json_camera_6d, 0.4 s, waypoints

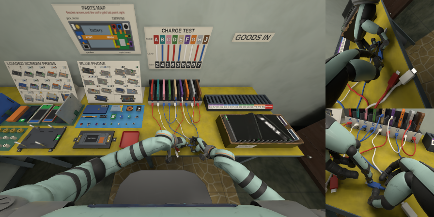R 161 217 636, -57 46 69, 11 -78 61, 10, tips 14 23 90, 14 56 92, 6 36 62. L 92 215 627, -3 54 84, -94 27 -20, 0, tips 28 -66 79, 24 -91 102, 5 -34 54. Base. Head 0 49. Camera 1442, 0 -62 -79
{"right": {"position": [0.161, 0.217, 0.636], "rotation": [-0.815, -0.428, -0.391, 0.115, -0.780, 0.615], "gripper": 0.010, "thumb": [0.014, 0.023, 0.090], "index": [0.014, 0.056, 0.092], "middle": [0.006, 0.036, 0.062]}, "left": {"position": [0.092, 0.215, 0.627], "rotation": [0.338, 0.799, -0.498, -0.941, 0.271, -0.203], "gripper": 0.000, "thumb": [0.028, -0.066, 0.079], "index": [0.024, -0.091, 0.102], "middle": [0.005, -0.034, 0.054]}, "base": [0.000, 0.000, 0.000], "head": [-0.003, 0.850]}

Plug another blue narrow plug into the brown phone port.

{"right": {"position": [0.157, 0.223, 0.645], "rotation": [-0.816, -0.427, -0.390, 0.115, -0.781, 0.614], "gripper": 0.010, "thumb": [0.014, 0.023, 0.090], "index": [0.014, 0.054, 0.091], "middle": [0.006, 0.036, 0.062]}, "left": {"position": [0.092, 0.216, 0.628], "rotation": [0.337, 0.800, -0.497, -0.941, 0.267, -0.208], "gripper": 0.000, "thumb": [0.028, -0.066, 0.079], "index": [0.024, -0.090, 0.103], "middle": [0.005, -0.034, 0.053]}, "base": [0.000, 0.000, 0.000], "head": [-0.002, 0.850]}
